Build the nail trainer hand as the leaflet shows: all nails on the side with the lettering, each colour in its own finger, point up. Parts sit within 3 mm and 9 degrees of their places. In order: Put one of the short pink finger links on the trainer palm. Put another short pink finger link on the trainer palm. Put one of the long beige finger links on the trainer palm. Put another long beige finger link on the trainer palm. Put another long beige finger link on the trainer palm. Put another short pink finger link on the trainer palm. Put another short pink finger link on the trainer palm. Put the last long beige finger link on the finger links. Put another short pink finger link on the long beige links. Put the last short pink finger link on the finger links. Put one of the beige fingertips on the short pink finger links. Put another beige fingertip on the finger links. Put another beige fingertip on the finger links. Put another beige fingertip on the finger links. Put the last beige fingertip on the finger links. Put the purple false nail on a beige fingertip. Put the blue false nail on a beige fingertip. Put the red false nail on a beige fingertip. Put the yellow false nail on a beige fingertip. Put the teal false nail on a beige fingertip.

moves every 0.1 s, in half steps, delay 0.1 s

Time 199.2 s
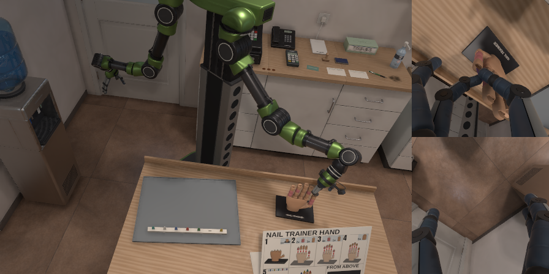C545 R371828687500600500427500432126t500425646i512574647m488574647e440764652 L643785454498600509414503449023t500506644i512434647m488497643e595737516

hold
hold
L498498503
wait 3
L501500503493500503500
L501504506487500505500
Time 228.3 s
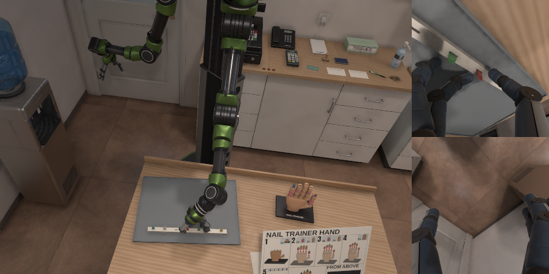C545 R371802687500600500427500432126t500425646i512574647m488574647e440738652 L502819425479598501421483441045t500521645i512434647m488482647e537726511

hold
Lt500496501m500505499
Lt500495500m500505499
Lt500494499m500505499
Lt500494499m500505499
Lt500494499m500505499
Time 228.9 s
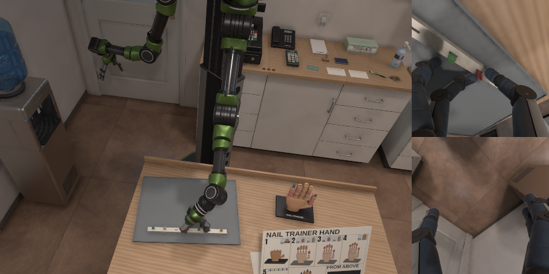C545 R371802687500600500427500432126t500425646i512574647m488574647e440738652 L502819425479598501421483441036t500515646i512434647m488489646e537726511

Lt500494499m500505499
Lt500495499m500504499
hold
Lt500498499
Lt500498499m500503499
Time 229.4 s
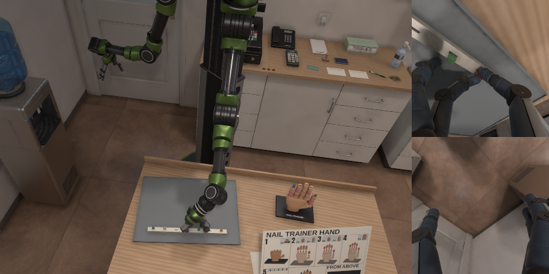C545 R371802687500600500427500432126t500425646i512574647m488574647e440738652 L502819425479598501421483441026t500507645i512434647m488494645e537726511

Lt500497498
Lt500497498m500504498
Lt500497498m500505498
Lt500497499
Lt500498500m500505498
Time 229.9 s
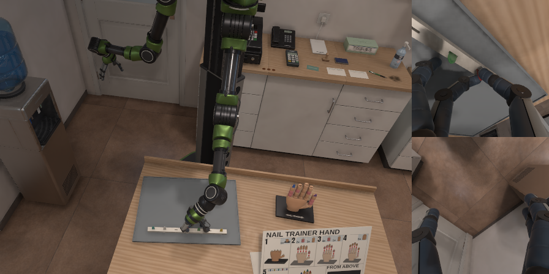C545 R371802687500600500427500432126t500425646i512574647m488574647e440738652 L502819425479598501421483441024t500506643i512434647m488495644e537726511

hold
L502490501
L503480502
L505472503
L507466505
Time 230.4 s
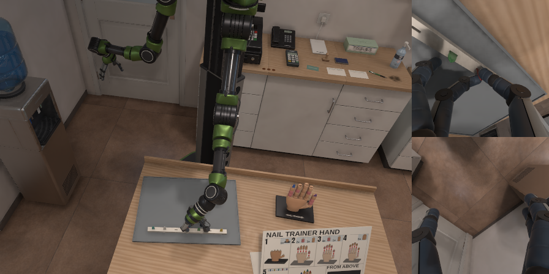C545 R371802687500600500427500432126t500425646i512574647m488574647e440738652 L502818425479598500421483441024t500506644i512434647m488496644e537727512

L517462507
L531456507501500498500
L557448513501502498500
L577434515502502497500
L603422523502504497500
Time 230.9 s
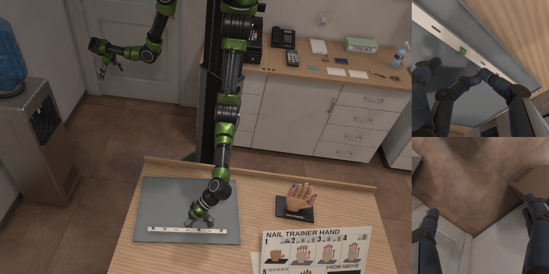C545 R370802687500600500427500432126t500425646i512574647m488574647e440738652 L507809426480598501421484441024t500506644i512434647m488496644e539731519

L624414528503504495500
L644412531503504495500
L654412534505504493500
L660412535505504493500
L663412535503504492500
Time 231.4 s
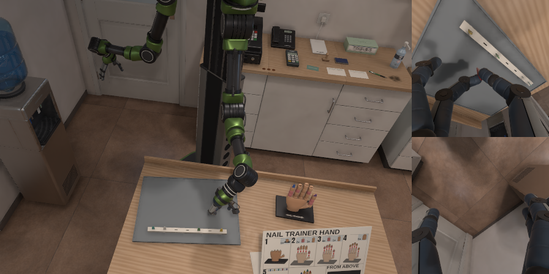C545 R371802687500600500427500432126t500425646i512574647m488574647e440738652 L533791433483598502419487443024t500506644i512434647m488496644e547735527

L666412534503504492500
L666414534503504492500
L669418534506504492500
L667428536506504492500
L670442535505506493500
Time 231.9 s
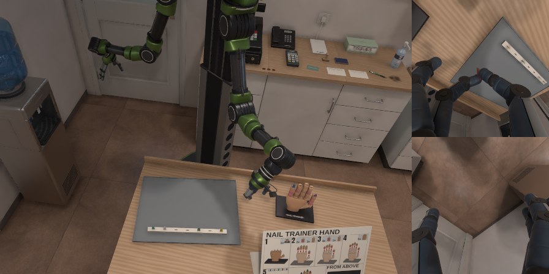C545 R371802687500600500427500432126t500425646i512574647m488574647e440738652 L569773441488599504417493445024t500506644i512434647m488496644e558734527

L670460535503506492500
L670476535503506492500
L667488536503504492500
L656494535503504492500
L643496533503504492500
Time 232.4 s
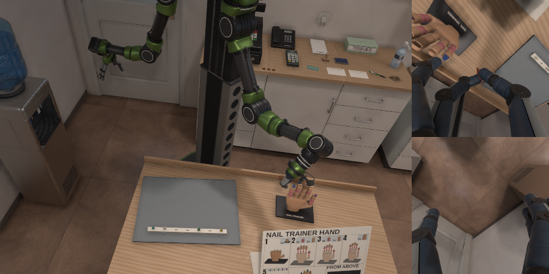C545 R371801687500600500427500432126t500425646i512574647m488574647e440738652 L605765449493600507415498447024t500506644i512434647m488496644e574727522

L620496527
L598498524502502494500
L571500517501502496500
L550506512
L529518508
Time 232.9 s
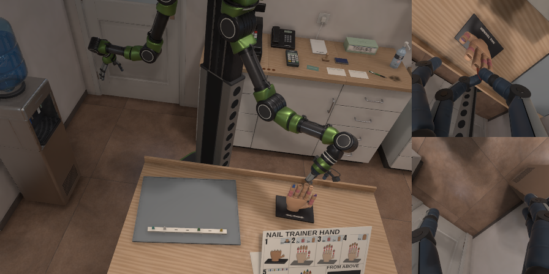C545 R371801687500600500427500432126t500425646i512574647m488574647e440738652 L631764455497600509414502449024t500506644i512434647m488496644e587719519

L514530505
L505536503
L502532504
L501520503
hold
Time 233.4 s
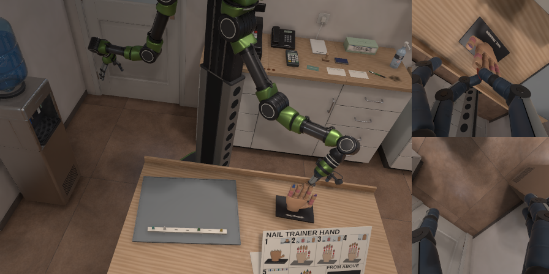C545 R371801687500600500427500432126t500425646i512574647m488574647e440738652 L635770455498600509414503450024t500506644i512434647m488496644e589717519

hold
L501500503
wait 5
L498498503
hold
hold
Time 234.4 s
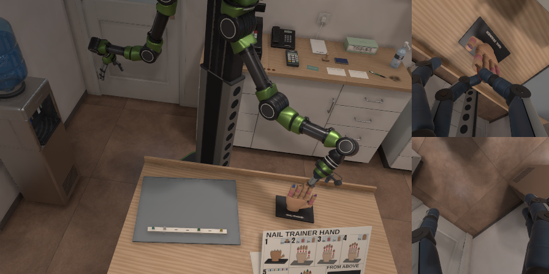C545 R371801687500600500427500432126t500425646i512574647m488574647e440738652 L634772455498600509414503450024t500506644i512434647m488496644e589718519

L501498503
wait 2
L501500503501500496500
L501504503503498492500
L499506502501498491500
L499506504503498492500
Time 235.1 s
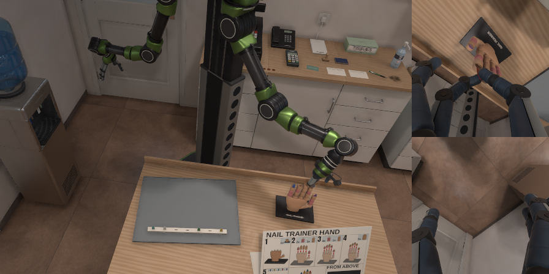C545 R371801687500600500427500432126t500425646i512574647m488574647e440738652 L635772456501600510414506449024t500506644i512434647m488496644e588718520

L498504506
L500502507
L503504507
L502506504
L501506503
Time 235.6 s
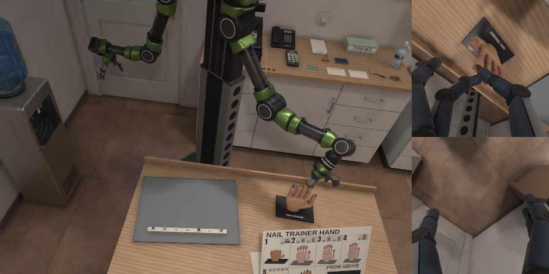C545 R371801687500600500427500432126t500425646i512574647m488574647e440738652 L635773456503599511415508449024t500506644i512434647m488496644e587720520

L501506503
L499504502
L498504503
L498502503499500504500
L501502503499500509500
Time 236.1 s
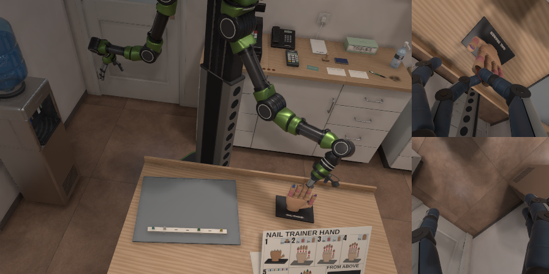C545 R371801687500600500427500432126t500425646i512574647m488574647e440738652 L634775456503599511415508449024t500506644i512434647m488496644e587720520

L506502502497500518500
L510502502497500522500
L512502504496500524500
L509500504495500521500
L506500502496500517500
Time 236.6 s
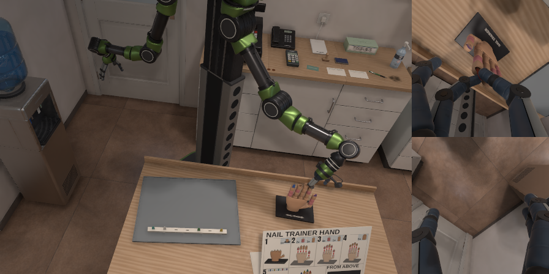C545 R371801687500600500427500432126t500425646i512574647m488574647e440738652 L635776456490599509414496449024t500506644i512434647m488496644e592715519

L503498502
hold
L501498503499500502500
hold
hold
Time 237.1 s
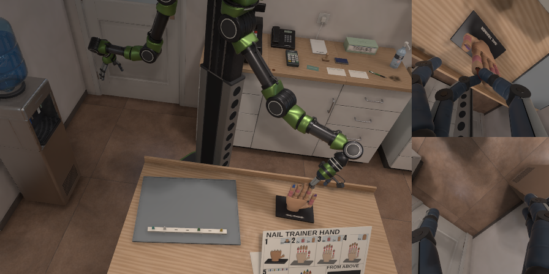C545 R371801687500600500427500432126t500425646i512574647m488574647e440738652 L636776456484598507415490449024t500506644i512434647m488496644e595712518

hold
Lt500501500m500496501
Lm500497500
Lm500497500
Lt500499499m500497499
Lm500496501
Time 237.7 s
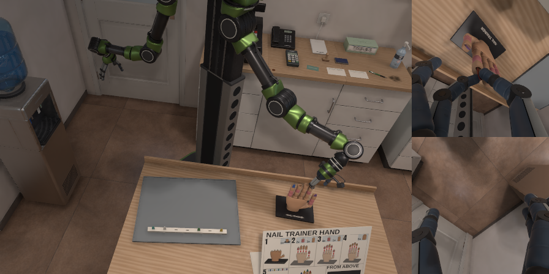C545 R371801687500600500427500432126t500425646i512574647m488574647e440738652 L636776456484598507415490449026t500507644i512434647m488493645e596712518

Lt500499500m500495502
Lm500494502
Lm500495501
Lm500496500
Lm500496500
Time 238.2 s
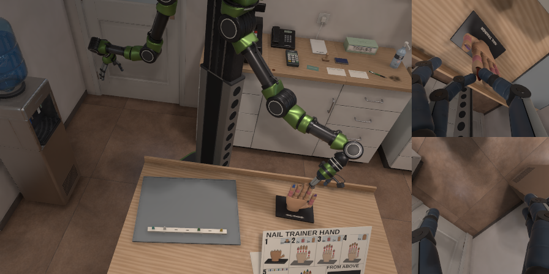C545 R371801687500600500427500432126t500425646i512574647m488574647e440738652 L636776456484598507415490449028t500506644i512434647m488486646e596712518

hold
hold
Lt500505501
Lt500504499
Lt500504499
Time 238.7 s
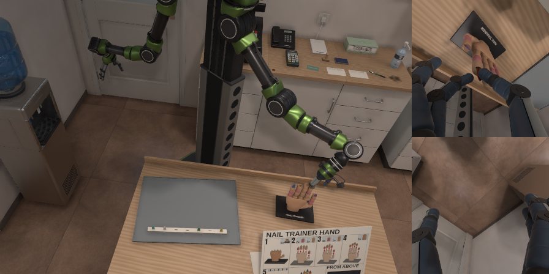C545 R371801687500600500427500432126t500425646i512574647m488574647e440738652 L636776456484598507415490449031t500507644i512434647m488482646e596712518

Lt500505500
Lt500506501
Lt500507501
Lt500507501
Lt500506501
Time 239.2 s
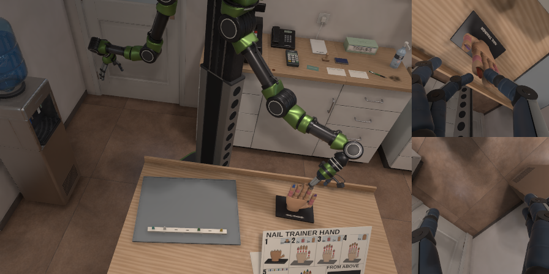C545 R371801687500600500427500432126t500425646i512574647m488574647e440738652 L636776456484598507415490449040t500515644i512434647m488482646e596712518

hold
hold
hold
L499490502
L499478502
L498462503
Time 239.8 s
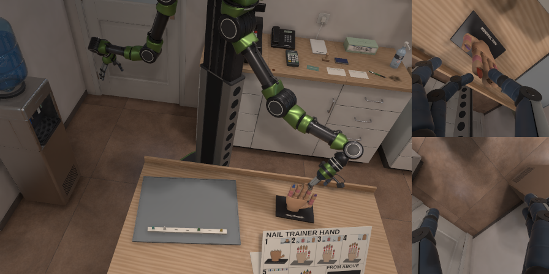C545 R371801687500600500427500432126t500425646i512574647m488574647e440738652 L636775456484598507415490449045t500521645i512434647m488482646e596712518

L496452502
L487454498
L472462495500498500500
L444478486
L418488478499496502500
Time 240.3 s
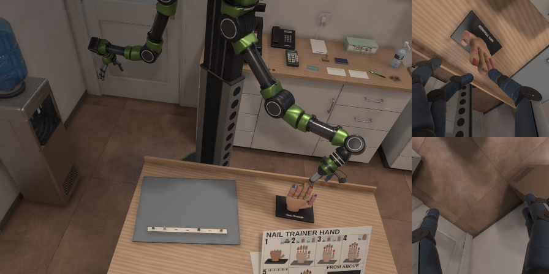C545 R371801687500600500427500432126t500425646i512574647m488574647e440738652 L634767456484598507415490449045t500521645i512434647m488482646e594714518

L389496467
L368502462498494503500
L351512458498494503500
L344526455498494503500
L342546454498494503500
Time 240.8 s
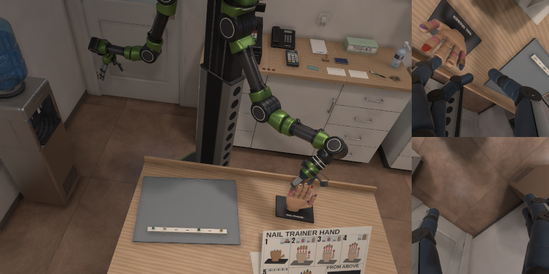C545 R371801687500600500427500432126t500425646i512574647m488574647e440738652 L610766448483598505417489446045t500521645i512434647m488482646e579724520

L344568455498494503500
L348586456498494503500
L351594455496494502500
L353600456496494502500
L354602458496494502500
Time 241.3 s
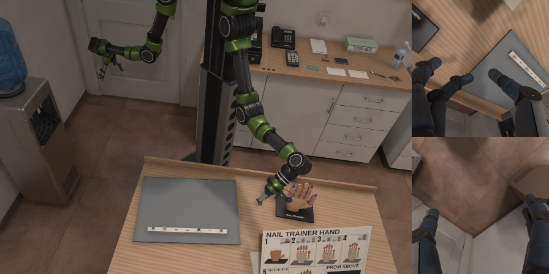C545 R371802687500600500427500432126t500425646i512574647m488574647e440738652 L576781437481598504419487443045t500521645i512434647m488482646e563730522

L360604459496494502500
L372602463496494502500
L394594470
L421580477
L451556486497498501500
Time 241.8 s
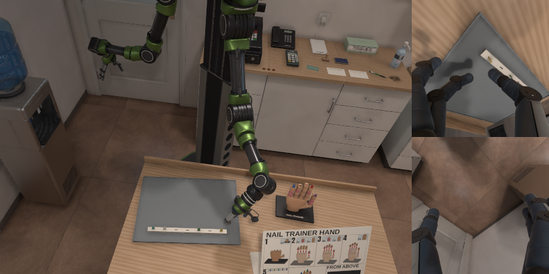C545 R371802687500600500427500432126t500425646i512574647m488574647e440738652 L546803427480598502422485440045t500521645i512434647m488482646e553730519

L474534492
hold
L497504501
hold
hold
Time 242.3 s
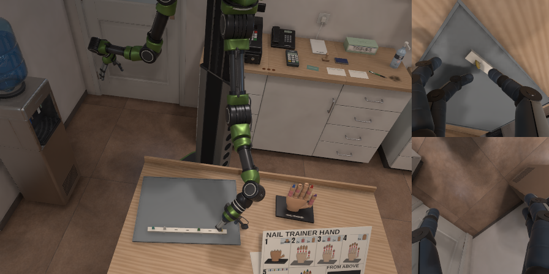C545 R371801687500600500427500432126t500425646i512574647m488574647e440738652 L539811425480598501422484439045t500521645i512434647m488482646e551728515

L501502503
L502508501
L502516501499498502500
L500524500
L499530502
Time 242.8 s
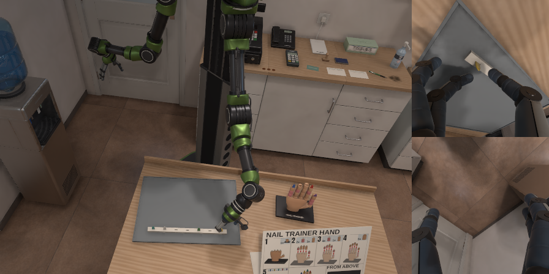C545 R371802687500600500427500432126t500425646i512574647m488574647e440738652 L539813425479598500423484439045t500521645i512434647m488482646e551728514

L500530500
L502524501
L502514501
L502506501
hold
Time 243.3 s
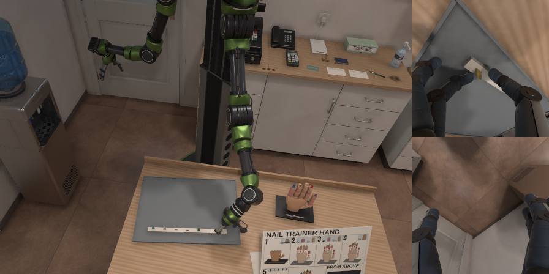C545 R371801687500600500427500432126t500425646i512574647m488574647e440738652 L539819425479598500423484438045t500521645i512434647m488482646e552725510

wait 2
Lt500497501m500503500
hold
Lt500496500m500504500
Lt500495500m500504500
Lt500494499m500504499
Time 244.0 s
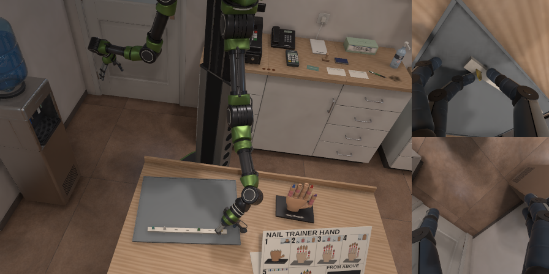C545 R371802687500600500427500432126t500425646i512574647m488574647e440738652 L539819425479598500423484438040t500517646i512434647m488486646e552725510

Lt500494499m500505499
Lt500494499m500505499
Lt500494499
Lt500495499m500504499
Lm500504499
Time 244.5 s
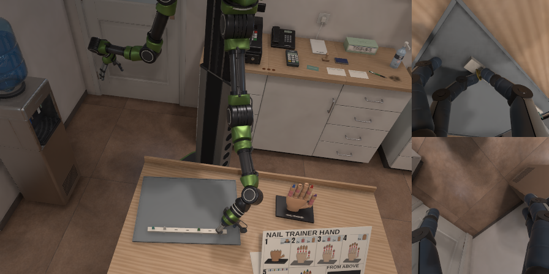C545 R371802687500600500427500432126t500425646i512574647m488574647e440738652 L539819425479598500423484438028t500508645i512434647m488492645e552725510

hold
Lm500503499
Lm500504499
Lt500498499m500504499
Lm500504499
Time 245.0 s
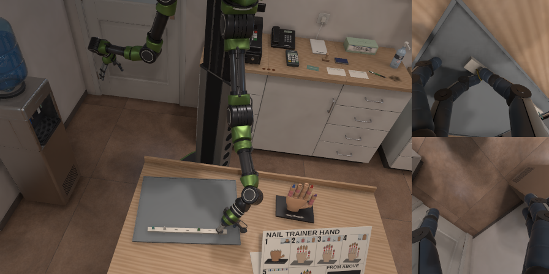C545 R371802687500600500427500432126t500425646i512574647m488574647e440738652 L539819425479598500423484438025t500507644i512434647m488495645e552725510

Lt500497499m500504499
Lm500504498
hold
hold
hold
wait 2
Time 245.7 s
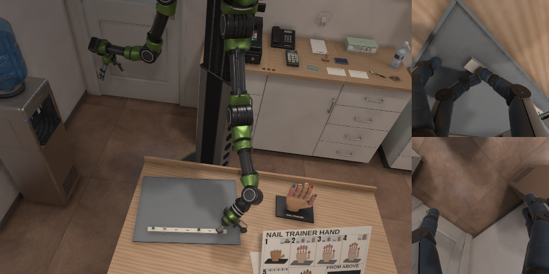C545 R371802687500600500427500432126t500425646i512574647m488574647e440738652 L539819425479598500423484438024t500506644i512434647m488496644e552725510

hold
L501490503
L502482504
L505470503
L511458505
L528440512501502498500
L548426521502502497500
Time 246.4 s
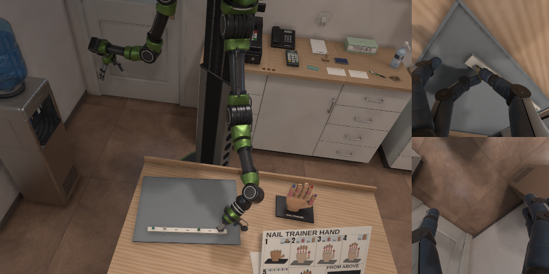C545 R371801687500600500427500432126t500425646i512574647m488574647e440738652 L540815425479598500423483438024t500506644i512434647m488496644e552728514

L579408530502504494500
L604396540502506494500
L625388548503506492500
L636388553506508492500
L642388555507508490500
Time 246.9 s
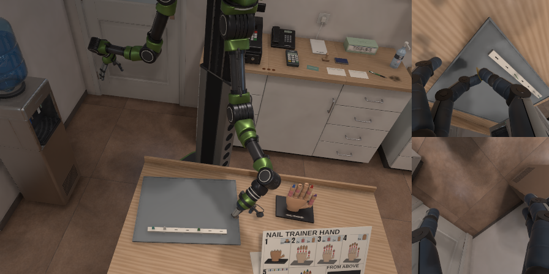C545 R371802687500600500427500432126t500425646i512574647m488574647e440738652 L557795432483599501421487441024t500506644i512434647m488496644e555733524

L644392556507508490500
L647402555507508490500
L648416556504508491500
L653442557504508491500
L652466559504508491500
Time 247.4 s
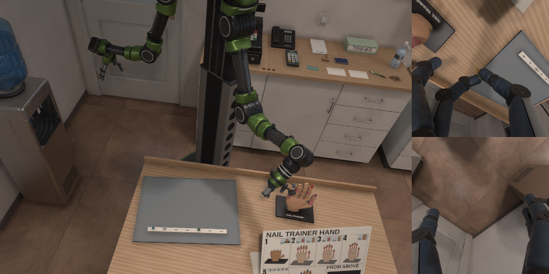C545 R371802687500600500427500432126t500425646i512574647m488574647e440738652 L588773444490599505417495445024t500506644i512434647m488496644e565731525

L642484555504508491500
L627494549504506491500
L600498538505506493500
L573502528503504495500
L542508517502502497500
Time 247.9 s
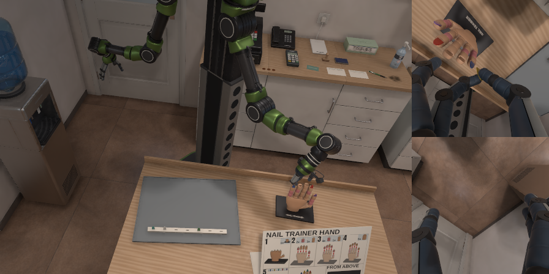C545 R371801687500600500427500432126t500425646i512574647m488574647e440738652 L617769456497600508414501449024t500506644i512434647m488496644e578726524

L520514509
L507514505
L502510504
L501506503
hold
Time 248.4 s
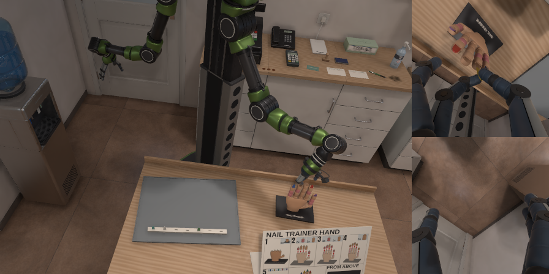C545 R371801687500600500427500432126t500425646i512574647m488574647e440738652 L622771458498600509413503450024t500506644i512434647m488496644e580725524

hold
hold
L501502503497502498500
L502504501
L501506503495502497500
L502506501
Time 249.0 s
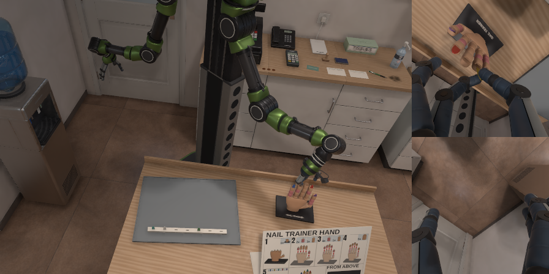C545 R371801687500600500427500432126t500425646i512574647m488574647e440738652 L622772458499600508413503451024t500506644i512434647m488496644e580726525

L501506506
L503504507
L503504507
L501504506
L501506503
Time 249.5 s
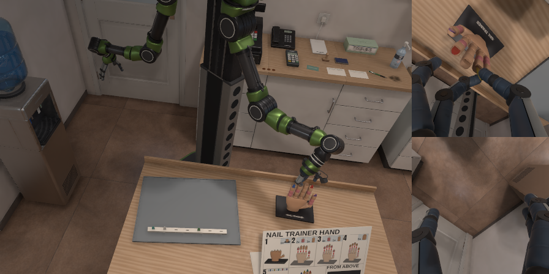C545 R371801687500600500427500432126t500425646i512574647m488574647e440738652 L623774458500600507413503451024t500506644i512434647m488496644e579726526

L501506503
L499504502
L499504502
L499502502501500503500
L501502503499500509500
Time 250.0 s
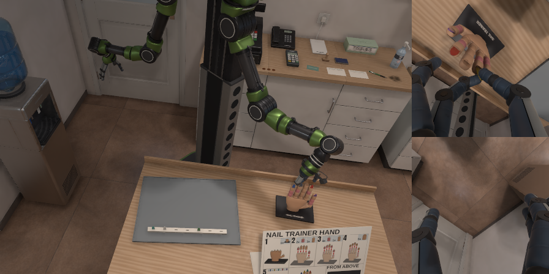C545 R371801687500600500427500432126t500425646i512574647m488574647e440738652 L622775458500600507413503451024t500506644i512434647m488496644e579727526

L505502503499500516500
L509502504497500522500
L512500504496500524500
L510500502497500522500
L507500500496500517500
